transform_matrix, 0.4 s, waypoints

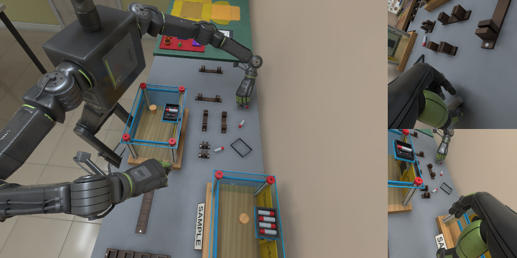R 392 -324 311, 4 9 -100, 42 90 9, 64, tips 15 7 124, 23 86 125, 7 86 125, -10 40 66, -21 39 60. L 542 334 19, 25 -7 -97, 27 96 0, 14, tips 15 -27 125, 15 -67 125, 6 -44 74, -10 -40 66, -21 -40 59. Base. Camera 565 -474 892, -19 52 -83, 92 38 3
right matrix: -0.906 0.422 0.035 0.392 0.423 0.902 0.086 -0.324 0.004 0.092 -0.996 0.311; gripper: 0.064; thumb: 0.015 0.007 0.124; index: 0.023 0.086 0.125; middle: 0.007 0.086 0.125; ring: -0.010 0.040 0.066; little: -0.021 0.039 0.060
left matrix: -0.930 0.268 0.251 0.542 0.259 0.963 -0.071 0.334 -0.261 -0.001 -0.965 0.019; gripper: 0.014; thumb: 0.015 -0.027 0.125; index: 0.015 -0.067 0.125; middle: 0.006 -0.044 0.074; ring: -0.010 -0.040 0.066; little: -0.021 -0.040 0.059
base: 0.000 0.000 0.000

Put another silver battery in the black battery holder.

right matrix: -0.906 0.422 0.035 0.391 0.423 0.902 0.085 -0.324 0.004 0.092 -0.996 0.311; index: 0.023 0.087 0.125; middle: 0.007 0.087 0.125
left matrix: -0.930 0.267 0.251 0.542 0.258 0.964 -0.070 0.334 -0.261 0.000 -0.965 0.015; thumb: 0.016 -0.027 0.125; index: 0.015 -0.068 0.125; ring: -0.010 -0.040 0.065; little: -0.021 -0.039 0.060
